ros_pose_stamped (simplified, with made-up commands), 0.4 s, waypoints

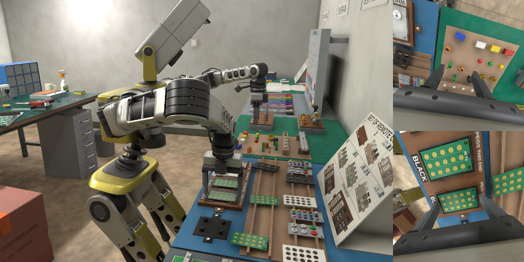R 314 -90 837, 0 0 -100, 100 7 0, 93. L 341 385 944, 0 0 -100, -8 100 0, 63. Base. Camera 518 -908 1300, -32 90 -30, 94 33 -1
right_pose: {position: {x: 0.3137, y: -0.0901, z: 0.8366}, orientation: {x: 0.683, y: 0.731, z: 0.000, w: 0.000}}
right_gripper: {position: 0.0934}
left_pose: {position: {x: 0.3408, y: 0.3854, z: 0.9444}, orientation: {x: -0.042, y: 0.999, z: -0.001, w: 0.001}}
left_gripper: {position: 0.0633}
base: {forward: 0.0000, left: 0.0000, turn_left: 0.000}

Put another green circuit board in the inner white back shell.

right_pose: {position: {x: 0.3275, y: -0.1157, z: 0.8527}, orientation: {x: 0.596, y: 0.803, z: 0.001, w: 0.000}}
right_gripper: {position: 0.0574}
left_pose: {position: {x: 0.3408, y: 0.3854, z: 0.9444}, orientation: {x: -0.041, y: 0.999, z: 0.000, w: 0.000}}
base: {forward: 0.0001, left: 0.0000, turn_left: -0.001}
